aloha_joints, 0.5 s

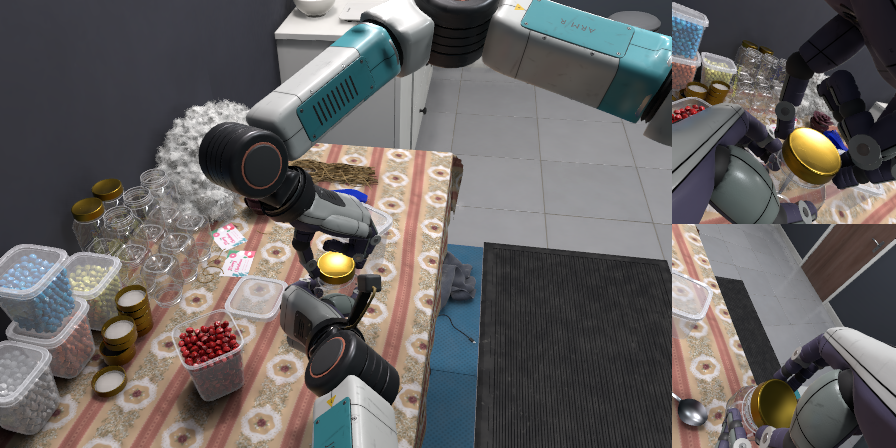R joints 110 22 -112 83 119 -109 -159, 488 -127 217, 1 2 -100, -81 -58 -2, 43, tips 15 16 122, 24 74 123, 6 74 123, -8 29 64, -17 31 56. L joints 79 35 -98 109 22 -18 128, 494 -122 169, -20 -86 -46, -98 21 4, 43, tips 19 -15 123, 20 -73 123, 4 -73 123, -12 -72 119, -28 -68 108. Torso joints 355. Camera 347 429 730, 19 -76 -62, -98 -20 -5
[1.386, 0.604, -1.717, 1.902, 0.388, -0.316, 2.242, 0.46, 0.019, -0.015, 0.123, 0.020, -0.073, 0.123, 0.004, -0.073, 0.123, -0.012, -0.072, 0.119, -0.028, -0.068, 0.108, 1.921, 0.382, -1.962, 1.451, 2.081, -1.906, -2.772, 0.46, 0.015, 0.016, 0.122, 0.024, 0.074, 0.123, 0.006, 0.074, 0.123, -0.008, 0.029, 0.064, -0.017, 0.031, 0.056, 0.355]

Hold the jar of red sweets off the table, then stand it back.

[1.386, 0.604, -1.717, 1.902, 0.387, -0.315, 2.242, 0.30, 0.019, -0.063, 0.101, 0.020, -0.041, 0.114, 0.005, -0.057, 0.118, -0.011, -0.065, 0.118, -0.028, -0.068, 0.108, 1.910, 0.375, -1.969, 1.444, 2.076, -1.911, -2.768, 0.30, 0.020, 0.064, 0.100, 0.021, 0.047, 0.116, 0.005, 0.048, 0.112, -0.008, 0.029, 0.064, -0.017, 0.031, 0.058, 0.355]
